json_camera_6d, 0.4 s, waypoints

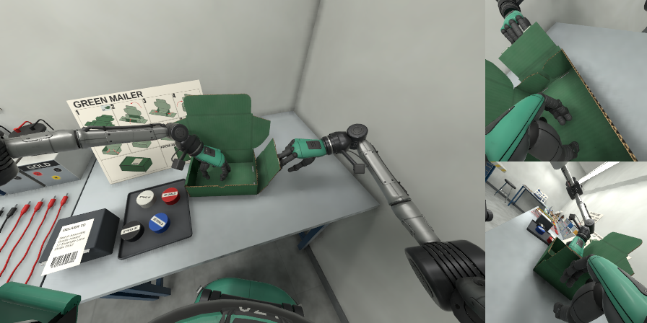R 148 21 559, -46 54 70, -89 -25 -39, 33, tips 15 23 124, 24 71 125, 7 71 126, -10 40 66, -21 39 60. L -104 56 607, -9 66 74, -99 0 -13, 36, tips 15 -21 124, 24 -72 126, 7 -73 125, -10 -40 66, -21 -39 60. Base. Head 8 42. Camera 509, -2 -67 -75
{"right": {"position": [0.148, 0.021, 0.559], "rotation": [0.038, 0.802, -0.596, -0.888, -0.247, -0.389], "gripper": 0.033, "thumb": [0.015, 0.023, 0.124], "index": [0.024, 0.071, 0.125], "middle": [0.007, 0.071, 0.126], "ring": [-0.010, 0.040, 0.066], "little": [-0.021, 0.039, 0.060]}, "left": {"position": [-0.104, 0.056, 0.607], "rotation": [0.089, 0.747, -0.659, -0.992, 0.004, -0.130], "gripper": 0.036, "thumb": [0.015, -0.021, 0.124], "index": [0.024, -0.072, 0.126], "middle": [0.007, -0.073, 0.125], "ring": [-0.010, -0.040, 0.066], "little": [-0.021, -0.039, 0.060]}, "base": [0.000, 0.000, 0.000], "head": [0.140, 0.734]}

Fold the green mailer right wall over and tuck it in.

{"right": {"position": [0.068, 0.009, 0.545], "rotation": [0.050, 0.850, -0.525, -0.862, -0.229, -0.452], "gripper": 0.033, "thumb": [0.015, 0.023, 0.124], "index": [0.023, 0.071, 0.126], "middle": [0.006, 0.072, 0.125], "ring": [-0.010, 0.040, 0.066], "little": [-0.022, 0.039, 0.059]}, "left": {"position": [-0.105, 0.062, 0.613], "rotation": [0.088, 0.743, -0.663, -0.991, -0.004, -0.135], "gripper": 0.041, "thumb": [0.015, -0.021, 0.124], "index": [0.024, -0.083, 0.126], "middle": [0.007, -0.073, 0.125], "ring": [-0.010, -0.041, 0.066], "little": [-0.021, -0.039, 0.060]}, "base": [0.000, 0.000, 0.000], "head": [0.140, 0.734]}
